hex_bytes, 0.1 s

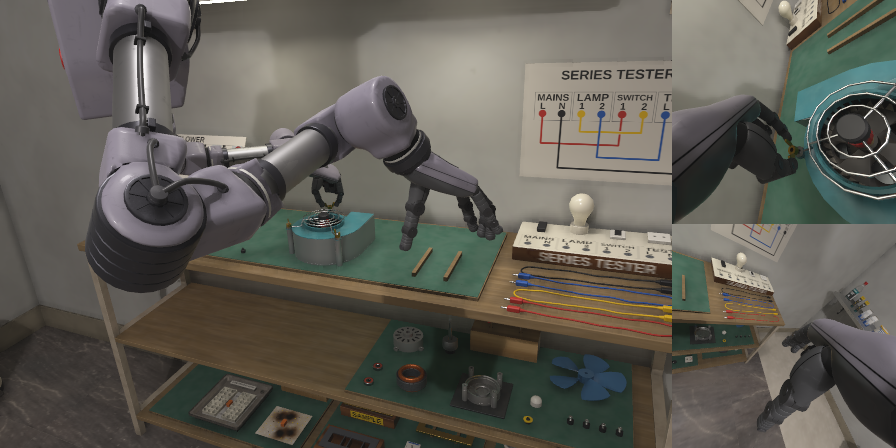R 130 333 732, 0 100 0, 94 0 33, 96, tips 15 -12 123, 26 105 124, 5 106 125, -16 106 122, -40 102 103. L -61 546 1483, -1 98 22, -99 3 -16, 14, tips 15 -26 124, 22 -66 126, 5 -44 63, -12 -42 56, -28 -39 51. Base. Camera 667, -3 38 92, 100 8 0

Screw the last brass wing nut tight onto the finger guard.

80080080080080080000080080080080080080080080080080080080080080080080A803811800800800FFF800800800800800800800800800800800800800800800800800800
